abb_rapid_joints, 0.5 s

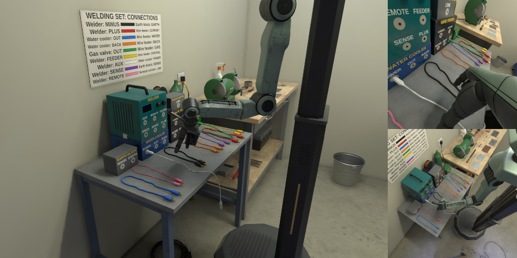R joints -40 -2 99 -27 -100 129, 442 168 904, 25 23 -94, 5 -97 -23, 74, tips 20 -8 148, 20 118 150, 8 53 89, -13 48 80. Torso joints 836. Base. Camera -163 1213 1480, 43 -83 -37, -89 -46 0
MoveAbsJ [-39.9,-2.3,98.8,-27.3,-100.4,129.3], vmax, fine, tool0;
g_MoveTo 74.1;
Set_thumb [19.7,-7.6,148.5];
Set_index [20.0,118.5,150.1];
Set_middle [8.1,52.8,89.3];
Set_ring [-13.4,48.4,79.7];
Set_torso [836.0];
Set_base [0.0,0.0,0.0];

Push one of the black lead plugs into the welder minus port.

MoveAbsJ [-46.3,-8.5,104.0,-26.1,-106.2,127.9], vmax, fine, tool0;
g_MoveTo 52.4;
Set_thumb [18.9,6.3,148.8];
Set_index [19.0,98.6,149.9];
Set_middle [8.1,52.8,89.4];
Set_ring [-13.4,48.3,79.8];
Set_base [0.1,0.0,0.0];
